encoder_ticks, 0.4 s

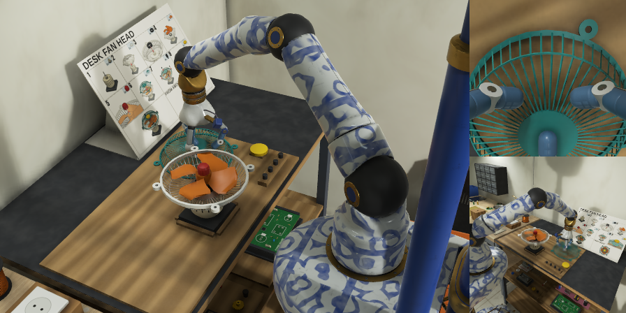R joints 38 55 26 73 -24 62 -46, 571 -217 49, -7 3 -100, 80 60 -4, 45, tips 0 -32 138, 27 15 138, -25 14 136. Torso joints 556. Base. Camera -107 801 960, 39 -69 -61, -88 -47 -4
2477,2673,2341,2874,1780,2755,1528,45,0,-32,138,27,15,138,-25,14,136,556,0,0,2048

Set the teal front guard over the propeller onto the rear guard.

2473,2686,2339,2858,1780,2765,1526,36,0,-27,131,21,12,130,-21,12,130,556,0,0,2048
